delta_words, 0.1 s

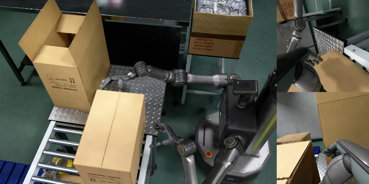R -231 1311 1011, -43 69 -58, -88 -18 44, 114, tips 18 -13 147, 25 124 148, 5 125 149, -15 125 145, -33 123 122. L 32 1389 739, -89 43 15, -25 -18 -95, 114, tips 18 13 147, 25 -124 148, 5 -125 149, -15 -125 145, -33 -123 122. Camera 2172, -3 79 61, 100 4 0

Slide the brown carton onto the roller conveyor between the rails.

R right 1 away 5t500500500i500500500 L left 2t500500500m500500500
